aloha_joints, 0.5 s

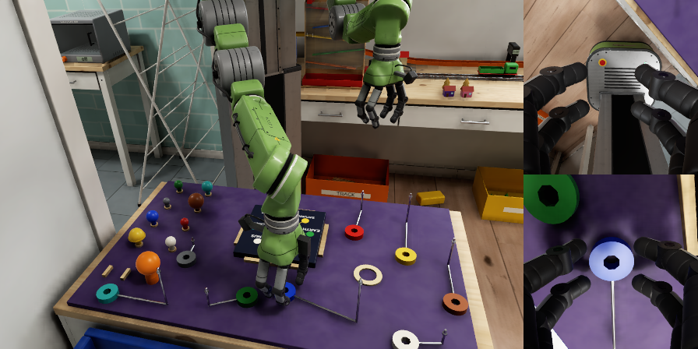R joints 14 26 26 29 150 98 16, 593 -323 818, 0 0 -100, -51 86 0, 38, tips 18 -27 147, 18 27 147, -18 27 147, -18 -27 147. L joints -21 -46 89 69 121 146 -128, 380 84 987, 0 0 -100, 0 -100 0, 38, tips 18 27 147, 18 -27 147, -18 -27 147, -18 27 147. Torso joints 790. Base. Camera 1082 -593 1408, -77 37 -52, 47 88 -6
[-0.364, -0.794, 1.548, 1.198, 2.120, 2.546, -2.227, 0.30, 0.018, 0.027, 0.147, 0.018, -0.027, 0.147, -0.018, -0.027, 0.147, -0.018, 0.027, 0.147, 0.241, 0.458, 0.462, 0.502, 2.622, 1.708, 0.273, 0.30, 0.018, -0.027, 0.147, 0.018, 0.027, 0.147, -0.018, 0.027, 0.147, -0.018, -0.027, 0.147, 0.790, 0.000, 0.000, 0.000]

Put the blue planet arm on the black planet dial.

[-0.364, -0.794, 1.548, 1.197, 2.120, 2.547, -2.227, 0.31, 0.018, 0.027, 0.147, 0.018, -0.028, 0.147, -0.018, -0.028, 0.147, -0.018, 0.028, 0.147, 0.241, 0.481, 0.416, 0.491, 2.643, 1.658, 0.295, 0.08, 0.018, -0.017, 0.146, 0.018, 0.018, 0.147, -0.018, 0.020, 0.147, -0.018, -0.020, 0.147, 0.790, 0.000, 0.000, 0.000]
